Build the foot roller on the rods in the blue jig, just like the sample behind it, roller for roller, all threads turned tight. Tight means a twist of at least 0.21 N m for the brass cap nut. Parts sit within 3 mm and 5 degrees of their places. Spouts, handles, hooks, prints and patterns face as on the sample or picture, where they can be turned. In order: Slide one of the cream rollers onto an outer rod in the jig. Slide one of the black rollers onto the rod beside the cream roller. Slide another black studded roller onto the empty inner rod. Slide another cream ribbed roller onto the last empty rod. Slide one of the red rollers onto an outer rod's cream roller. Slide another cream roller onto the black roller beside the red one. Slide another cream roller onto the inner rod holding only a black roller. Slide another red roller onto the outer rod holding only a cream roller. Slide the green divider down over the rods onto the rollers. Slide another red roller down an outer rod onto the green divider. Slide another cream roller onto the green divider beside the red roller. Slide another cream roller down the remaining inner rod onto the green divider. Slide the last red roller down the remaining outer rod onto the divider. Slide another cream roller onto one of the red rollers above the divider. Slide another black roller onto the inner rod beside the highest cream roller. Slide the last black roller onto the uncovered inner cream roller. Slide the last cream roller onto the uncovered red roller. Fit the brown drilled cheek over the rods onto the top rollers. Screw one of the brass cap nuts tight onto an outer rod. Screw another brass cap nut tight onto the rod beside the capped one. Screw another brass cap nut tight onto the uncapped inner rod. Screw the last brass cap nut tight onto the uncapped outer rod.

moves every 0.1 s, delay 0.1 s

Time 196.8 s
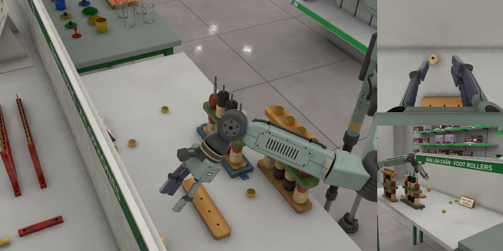C540 R487719430442577474458500591052e608692427

R483528480
R487522484
R492515489
R495510493499499500500
hold
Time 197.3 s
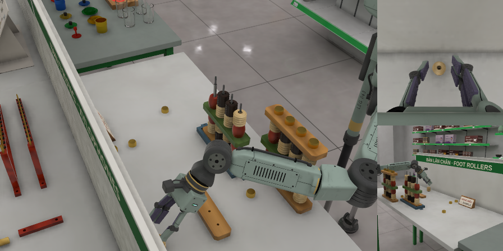C540 R480732422442577474458500591052e605697429

hold
hold
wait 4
R500501500
hold
hold
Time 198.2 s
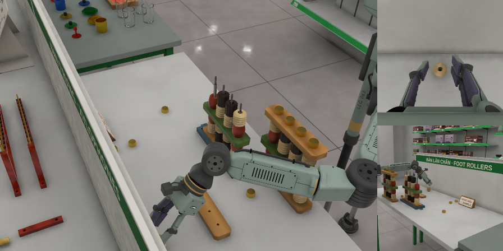C540 R479732421442577472457500590052e604698430

hold
R500507500
R499514500
R499520499
R500523499
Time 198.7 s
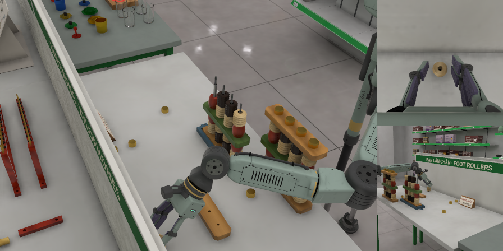C540 R479736421442577473457500590052e604699430

R500519500
R500513500e502504500
R500505500e503499499
hold
hold
